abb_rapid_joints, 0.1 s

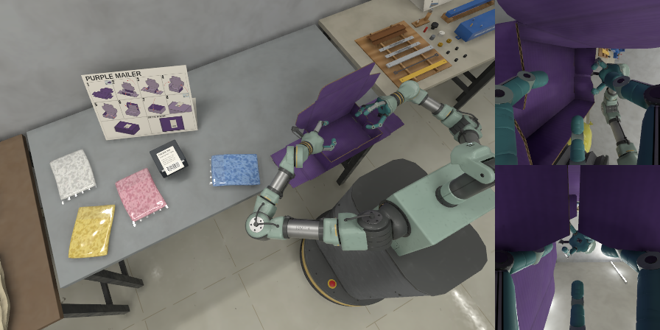R joints 40 51 -39 100 -66 75 28, 452 -132 909, -4 99 -16, -87 5 48, 68, tips 0 -42 146, 33 22 147, -38 22 147. L joints 52 54 -51 125 -104 48 -3, 459 73 924, 31 -87 -39, 49 -21 85, 75, tips 0 45 146, 41 -24 147, -39 -22 147. Torso joints 248. Base. Camera 26 657 1978, 39 -20 -90, -46 -89 0
T_ROB_R: MoveAbsJ [40.4,51.0,-38.8,99.9,-65.7,74.7,27.6], vmax, fine, tool0;
T_ROB_R: g_MoveTo 67.8;
T_ROB_R: Set_thumb [0.0,-42.1,146.5];
T_ROB_R: Set_index [32.9,22.1,146.5];
T_ROB_R: Set_middle [-38.1,22.0,146.7];
T_ROB_L: MoveAbsJ [51.6,54.2,-51.3,125.0,-103.9,47.6,-3.0], vmax, fine, tool0;
T_ROB_L: g_MoveTo 75.2;
T_ROB_L: Set_thumb [0.0,44.7,146.2];
T_ROB_L: Set_index [41.0,-24.3,147.3];
T_ROB_L: Set_middle [-38.5,-22.3,147.0];
Set_torso [247.8];
Set_base [0.0,0.0,0.0];

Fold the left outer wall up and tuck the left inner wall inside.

T_ROB_R: MoveAbsJ [38.7,50.0,-38.9,98.2,-65.0,75.3,24.9], vmax, fine, tool0;
T_ROB_R: g_MoveTo 84.3;
T_ROB_R: Set_thumb [0.0,-50.7,146.5];
T_ROB_R: Set_index [51.2,21.0,145.3];
T_ROB_R: Set_middle [-38.7,22.3,147.0];
T_ROB_L: MoveAbsJ [51.6,59.4,-47.4,127.3,-96.0,48.9,-5.4], vmax, fine, tool0;
T_ROB_L: g_MoveTo 93.7;
T_ROB_L: Set_thumb [0.0,44.5,147.0];
T_ROB_L: Set_index [59.4,-46.1,143.6];
T_ROB_L: Set_middle [-38.1,-22.5,147.0];
Set_base [0.2,0.0,0.0];
